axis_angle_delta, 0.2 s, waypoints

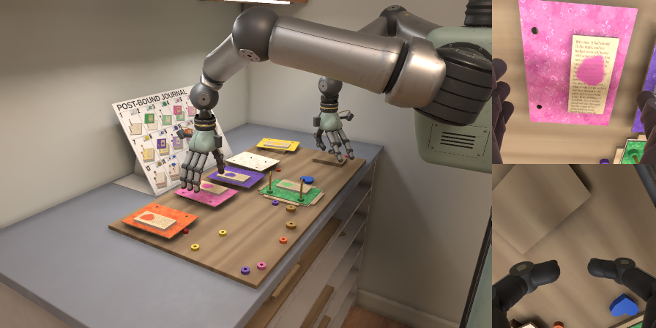R 432 -258 931, -3 -3 -100, -83 56 1, 23, tips 0 -21 129, 23 102 129, 0 20 130, -23 102 129. L 652 148 936, 1 0 -100, -5 -100 0, 123, tips 0 71 145, 23 -69 147, 0 -69 147, -23 -69 147. Base. Camera 49 948 1373, 47 -80 -37, -86 -51 1

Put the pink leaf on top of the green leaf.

right position: -1.3 -5.3 -0.8; rotation: 0.09 -0.14 0.99 4.7; gripper: 2.3; thumb: 0.0 0.0 0.0; index: 0.0 0.0 0.0; middle: 0.0 0.0 0.0; ring: 0.0 0.0 0.0
left position: 0.0 0.0 0.0; gripper: 12.2; thumb: 0.0 0.0 0.0; index: 0.0 0.0 0.0; middle: 0.0 0.0 0.0; ring: 0.0 0.0 0.0
base: 0.0 0.0 0.0
